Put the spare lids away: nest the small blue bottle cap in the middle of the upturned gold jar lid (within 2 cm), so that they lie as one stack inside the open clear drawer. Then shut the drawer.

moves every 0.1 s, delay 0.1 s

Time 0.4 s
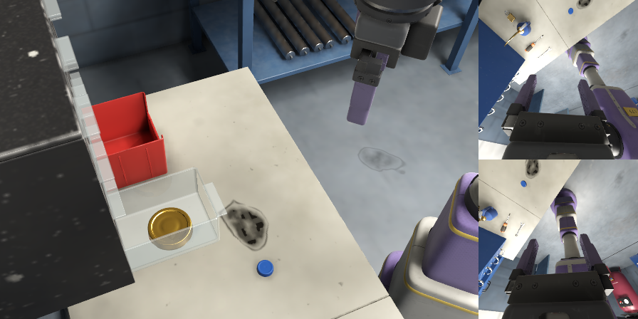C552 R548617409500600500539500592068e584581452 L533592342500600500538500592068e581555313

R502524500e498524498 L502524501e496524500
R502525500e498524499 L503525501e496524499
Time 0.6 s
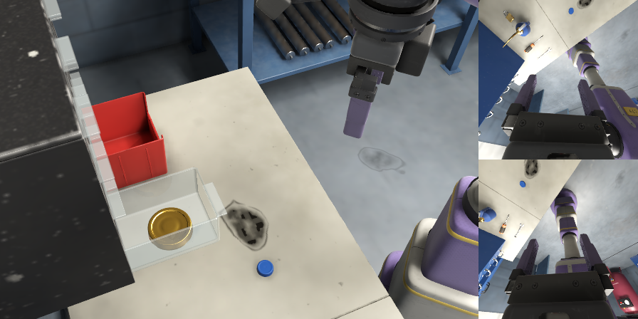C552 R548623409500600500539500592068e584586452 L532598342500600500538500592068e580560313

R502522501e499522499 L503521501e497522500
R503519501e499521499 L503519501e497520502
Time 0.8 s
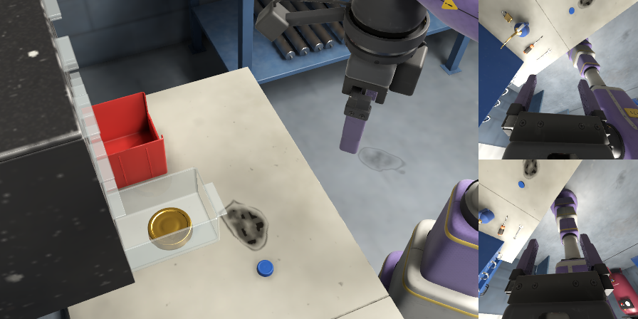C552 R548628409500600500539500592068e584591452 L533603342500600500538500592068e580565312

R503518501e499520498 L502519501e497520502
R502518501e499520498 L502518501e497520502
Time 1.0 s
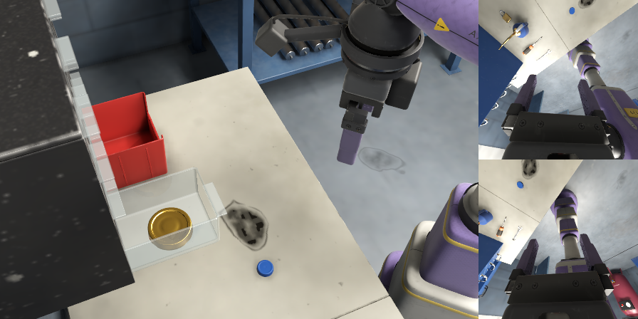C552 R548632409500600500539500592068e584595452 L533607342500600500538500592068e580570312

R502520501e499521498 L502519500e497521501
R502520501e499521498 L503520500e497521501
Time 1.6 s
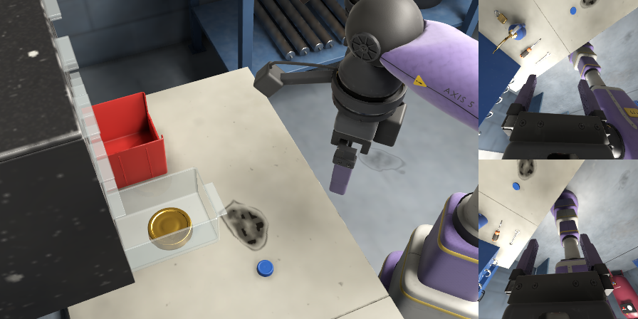C552 R548645410500600500539500592068e583609452 L532620342500600500538500592068e579584312

hold
hold
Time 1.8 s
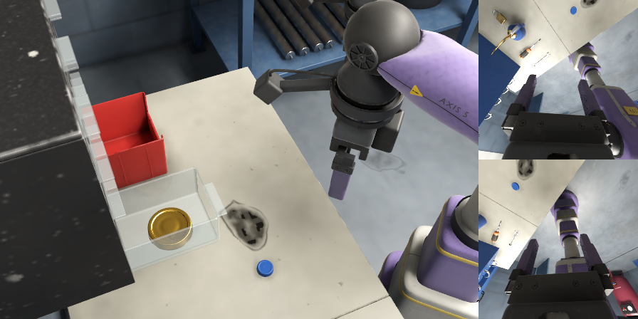C552 R548646409500600500539500592068e583611452 L533621342500600500538500592068e580586312

R502500501
hold
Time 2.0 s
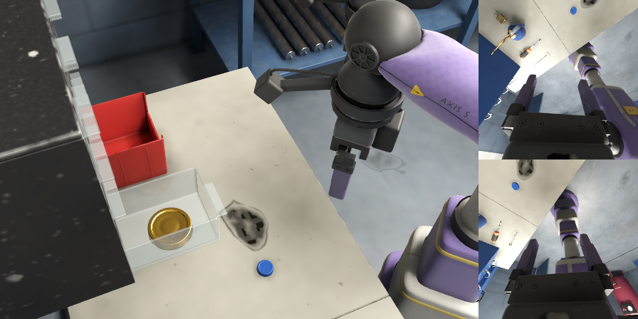C552 R548646409500600500539500592068e583610452 L533621342500600500538500592068e580586312

hold
L503512496500499501500
L504524490500498503500
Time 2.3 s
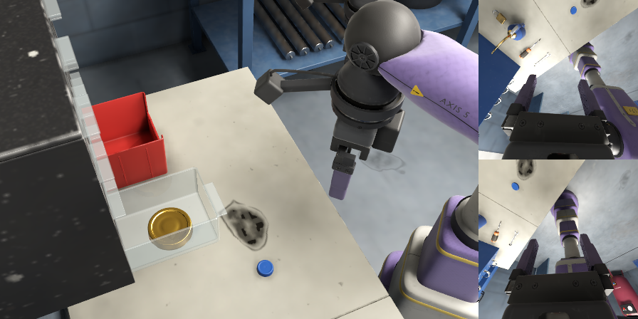C552 R548646409500600500539500592068e583611452 L533622341500600500538500592068e580587311

L505535487501498503500
L506542487501498503500
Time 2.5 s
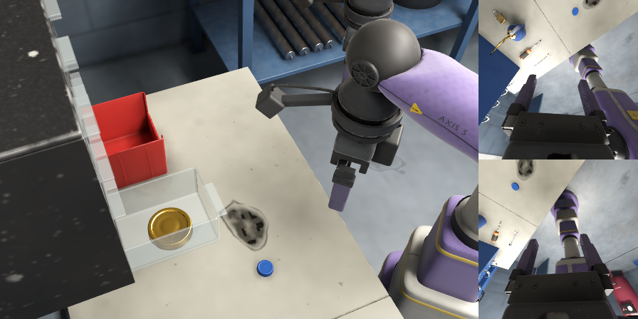C552 R548646409500600500539500592068e583611452 L533628339498600500537501593068e581594306

L505545491501497504500
L503545496501497504500e504530489
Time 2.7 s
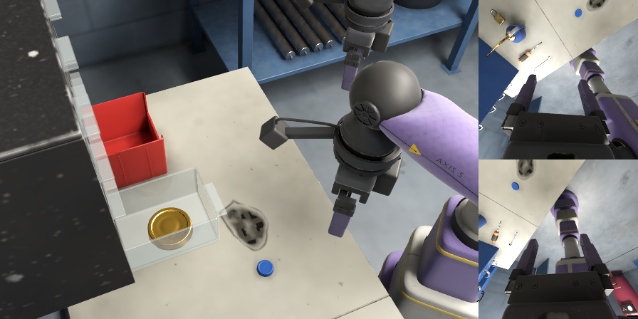C552 R548646409500600500539500592068e583611452 L534639336495600502535500594068e581605302

L503547500500498504500e507505496
L504549502500497503500
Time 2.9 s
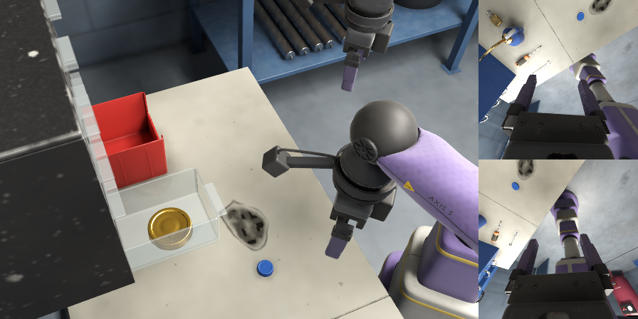C552 R548646409500600500539500592068e583611452 L533649336492600503533500594068e583606301

L502549505501497504500
L499549508501496505500
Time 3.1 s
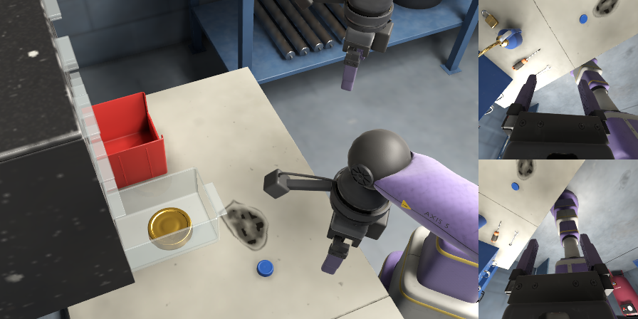C552 R548646410500600500539500592068e583611452 L534660336489599503531501595068e583607301

L498548512501496506500
L498547515502496506500
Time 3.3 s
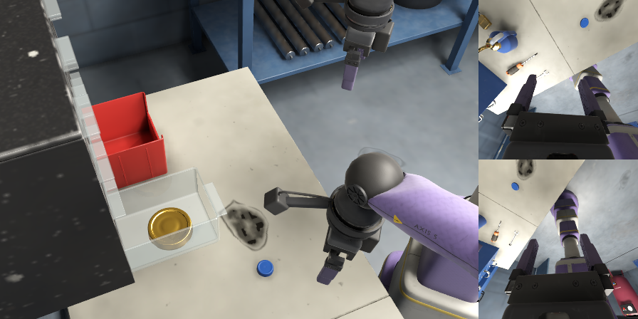C552 R548646409500600500539500592068e583611452 L533672339485599503528501596068e580613301

L497546517502496506500
L496546520501496505500
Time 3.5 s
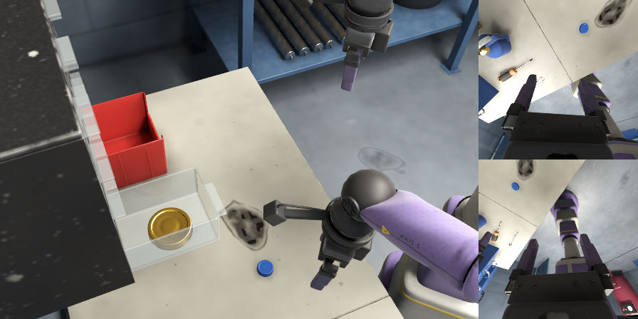C552 R548646409500600500539500592068e583611452 L532682342481598504526501597068e578621302

L496545522501496505500
L496544523501496505500
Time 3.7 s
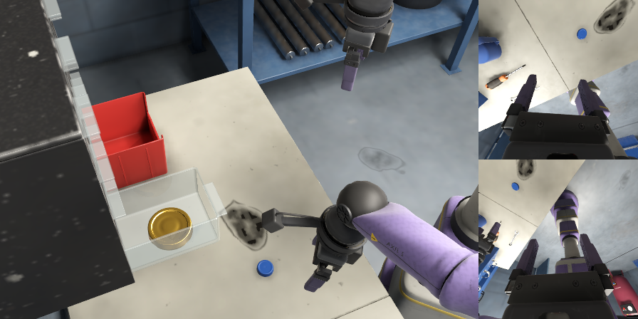C552 R548646409500600500539500592068e583611452 L531693347478597505523501597068e576633305

L495543524501497505500
L495543524501497505500
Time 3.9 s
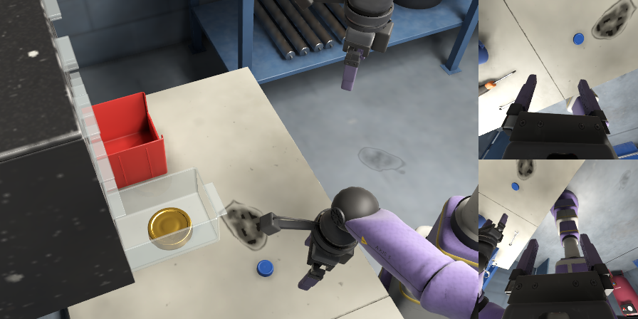C552 R548646409500600500539500592068e583611452 L529702352474596505521500598068e575643309

L496542524500496504500
L496540522500496504500
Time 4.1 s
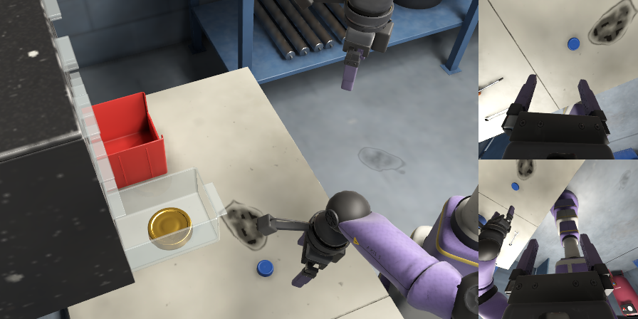C552 R548646409500600500539500592068e583611452 L528712358471595505519500598068e575652315

L496534519501497504500
L498526514
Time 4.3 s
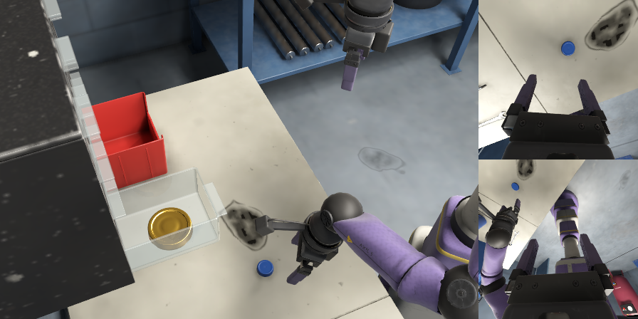C552 R548646409500600500539500592068e583611452 L526721363468595505516500599068e576658321

L501515507500499501500
L502505501
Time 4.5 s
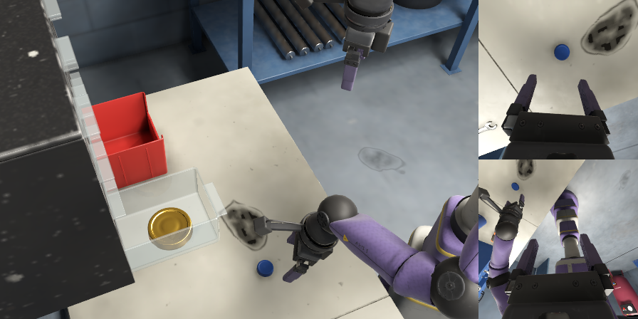C552 R548646410500600500539500592068e583611452 L526726366467594506516500599068e576661324

hold
hold
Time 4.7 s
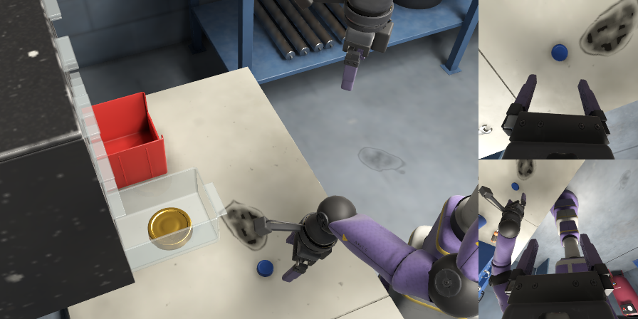C552 R548646409500600500539500592068e583611452 L526726366466594506516500599068e576661324

hold
hold
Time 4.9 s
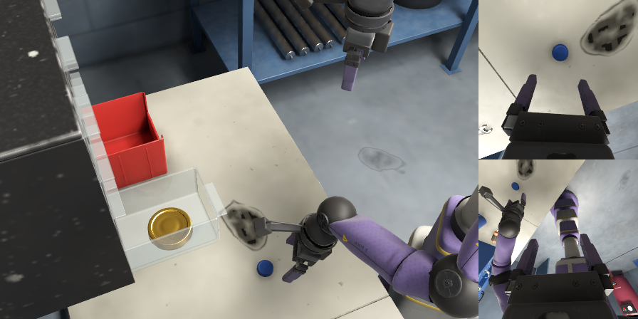C552 R548646409500600500539500592068e583611452 L526726366466594505515500599068e576661324

hold
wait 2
L503499500
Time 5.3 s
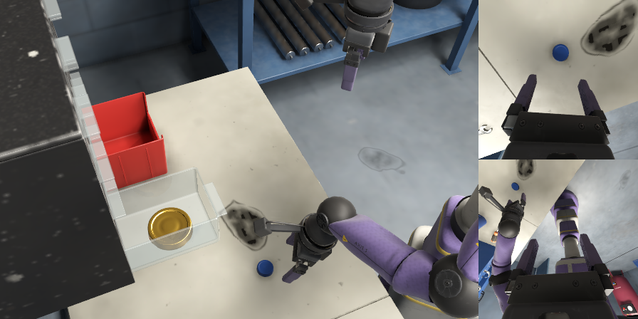C552 R548646409500600500539500592068e583611452 L526726366466594505515500599068e576661324

hold
hold
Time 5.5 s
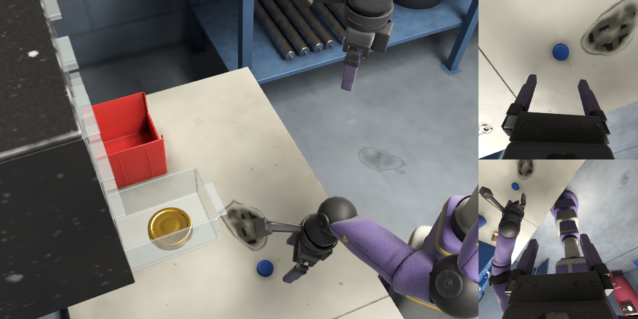C552 R548646409500600500539500592068e583611452 L526727366467594505515500599068e576661324

L493506502
L485514504500499501500
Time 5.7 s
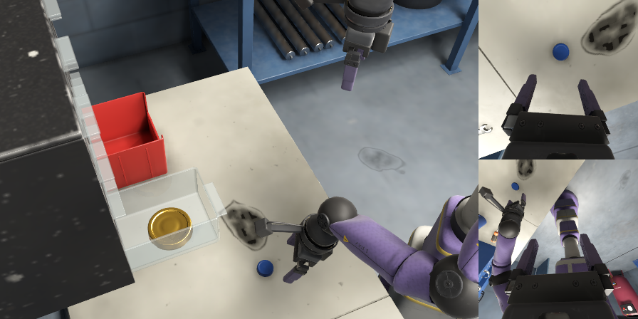C552 R548646409500600500539500592068e583611452 L524728366467594505515500599068e576661325

L481518505
L482519504
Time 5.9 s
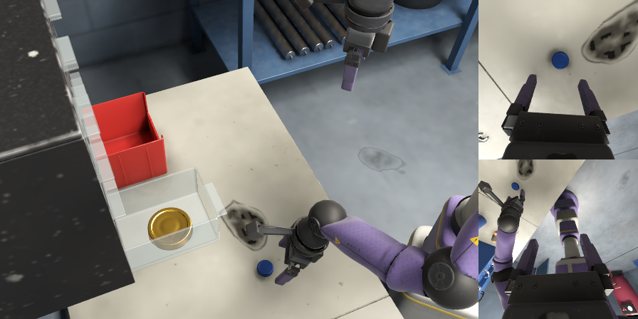C552 R548646409500600500539500592068e583611452 L520732367466594505514500599068e574663330

L487516503
L493511502
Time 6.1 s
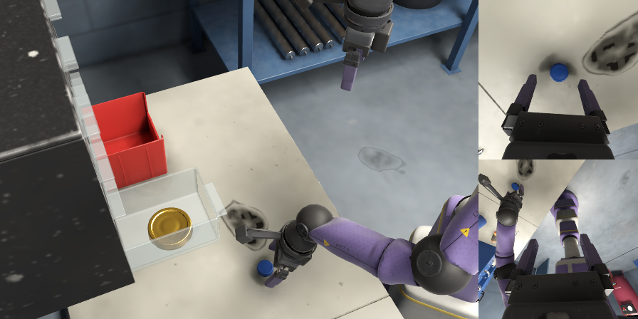C552 R548646410500600500539500592068e583611452 L516736368466594505514500599068e572664335

L498505501
L500500501
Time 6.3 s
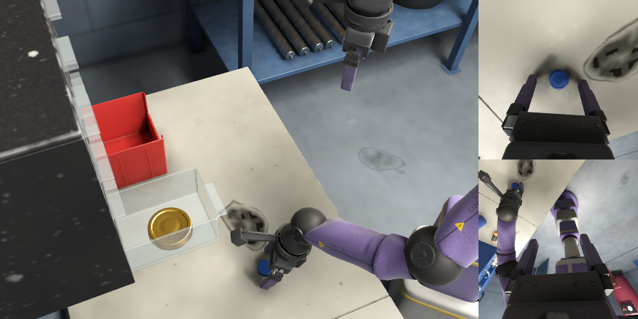C552 R548646409500600500539500592068e583611452 L515738368466594505514500599068e572665337

hold
L502499500499500500461
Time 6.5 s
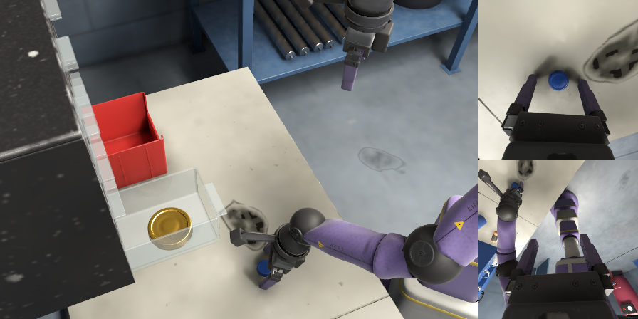C552 R548646409500600500539500592068e583611452 L515738368466594505514500599068e572665338

hold
hold
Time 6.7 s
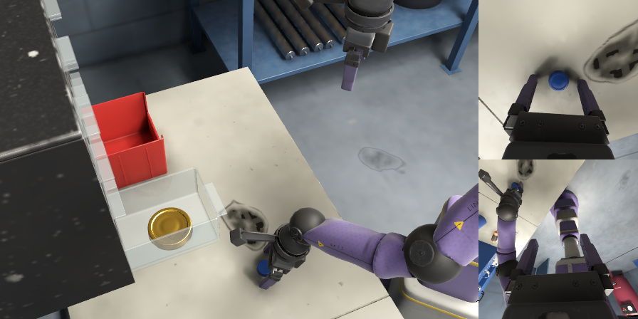C552 R548646409500600500539500592068e583611452 L515738368466594504514501599051e571665338

hold
hold
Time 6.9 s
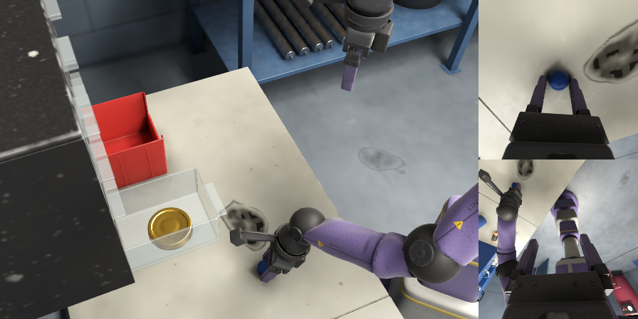C552 R548646409500600500539500592068e583611452 L515738368466594504514501599033e571665338

hold
hold
L502498501500500500495
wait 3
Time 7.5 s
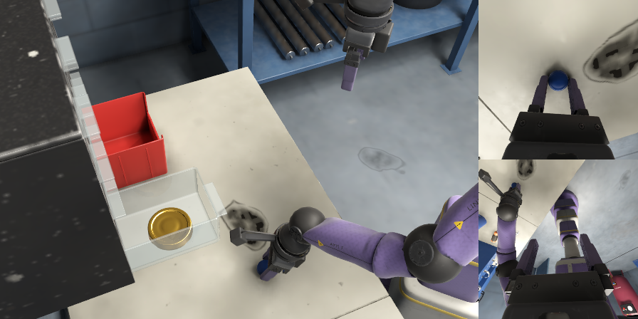C552 R548646409500600500539500592068e583611452 L515738368466594504514501599033e571665338

hold
L502499500
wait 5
L502498501
hold
hold
L501486499500499501500
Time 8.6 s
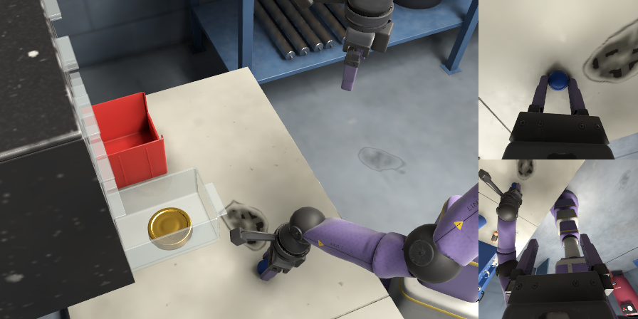C552 R548646409500600500539500592068e583611452 L515738368466594504514501599033e571665338

L500472498
L499462497500499500500
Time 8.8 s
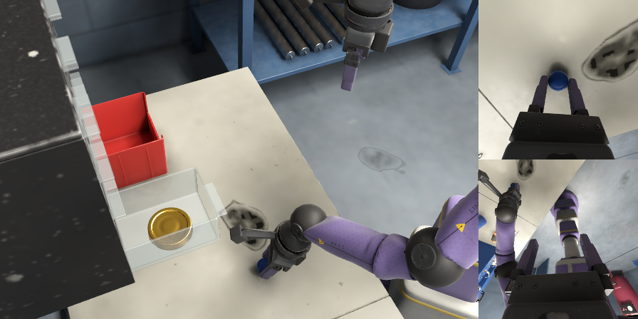C552 R548646409500600500539500592068e583611452 L515732368465594504514501599033e572663334

L497455496500498500500e492483482
L496451495500495500500e491481483
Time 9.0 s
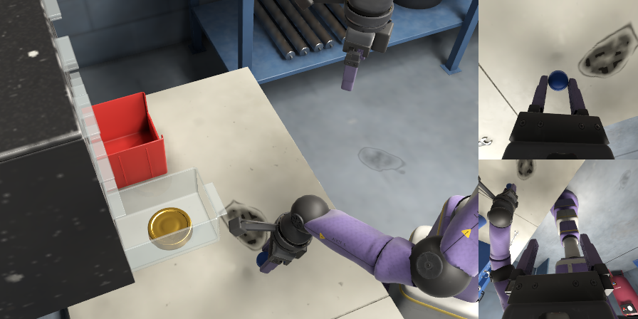C552 R548646409500600500539500592068e583611452 L514722367465594504512501599033e570660329

L496451494500493499500
L496451494500493499500
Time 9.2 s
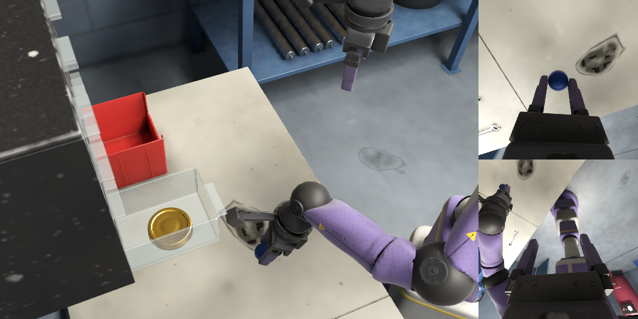C552 R548646409500600500539500592068e583611452 L513712365465594502507500600033e569656325

L495451493500493500500
L495450493500493500500
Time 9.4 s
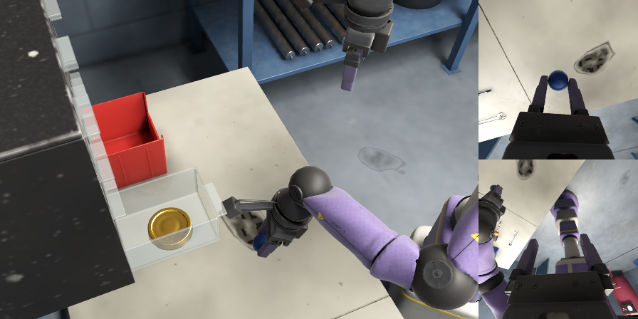C552 R548646409500600500539500592068e583611452 L511701364465594500502500600033e567652323

L495450493500494500500
L495451493500494500500
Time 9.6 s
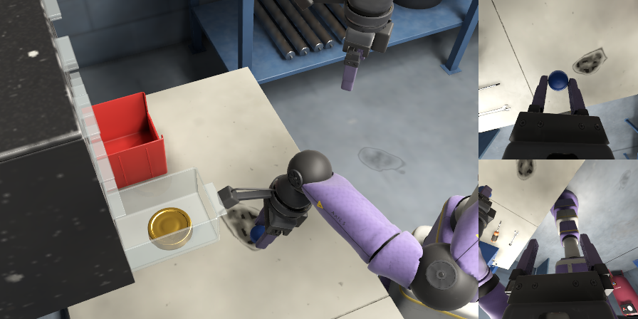C552 R548646409500600500539500592068e583611452 L510690362465594499497500600033e566648322

L495451493500493500500
L495450493500493500500
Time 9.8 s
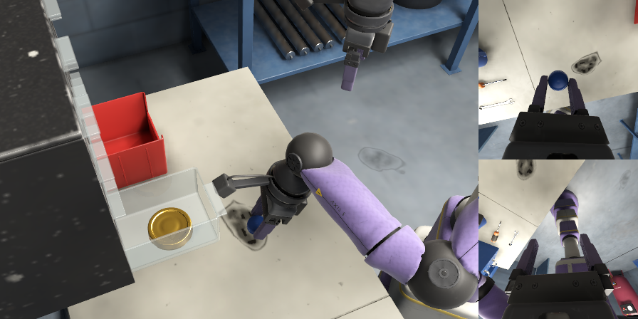C552 R548646409500600500539500592068e583611452 L509680360466594497492500600033e564645321

L495450493500494500500
L496450494500494500500
